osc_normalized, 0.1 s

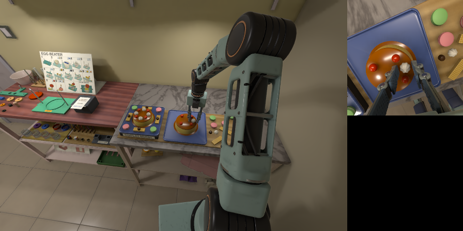R 537 -47 87, -1 0 -100, -33 -94 0, 35. Base. Camera 0 127 694, 69 -7 -72, -10 -99 0

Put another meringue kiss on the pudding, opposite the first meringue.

[0.000, 0.000, 0.069, 0.000, 0.000, 0.000, 0.50, 0.000, 0.000, 0.000]
